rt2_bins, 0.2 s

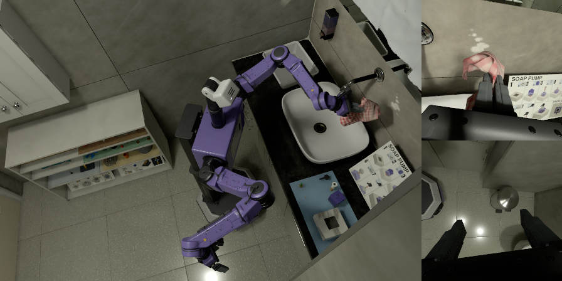R 192 -570 321, 44 1 -90, 65 -70 30, 94. L 677 236 436, 87 25 -42, 28 -96 0, 7. Base. Camera 394 -696 1705, -25 43 -87, 95 27 -14

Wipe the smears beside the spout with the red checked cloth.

0 128 128 128 128 128 128 0 153 130 122 130 121 126 239 128 128 128
